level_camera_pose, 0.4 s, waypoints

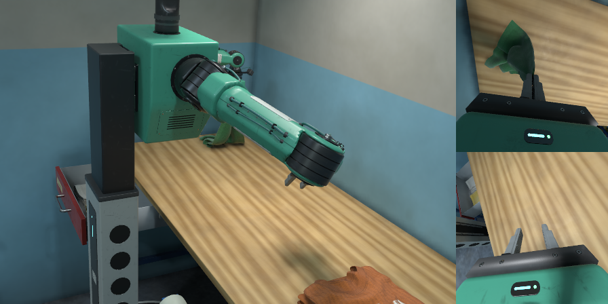R 257 689 1487, -30 77 56, 95 22 20, 42. L 70 677 2259, 4 100 -6, 48 -7 -88, 3. Base. Camera 1696, 2 37 93, 100 -6 0
R564672622470577556595522520042 L518669815504600494548493412003 B500500500

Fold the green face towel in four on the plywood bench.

L517658803507599489522488403000
